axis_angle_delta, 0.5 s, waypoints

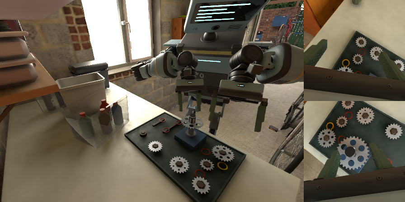R 534 44 174, 50 28 -82, 49 -87 0, 63. L 631 202 223, 68 4 -74, 5 -100 0, 110. Base. Camera 1036 187 480, -74 -49 -46, -53 85 -5

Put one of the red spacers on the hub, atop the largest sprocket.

right position: 0.8 -8.9 -3.0; rotation: -0.02 0.06 -1.00 0.9; gripper: 5.1
left position: 0.0 -0.1 0.1
base: 0.0 0.0 0.0
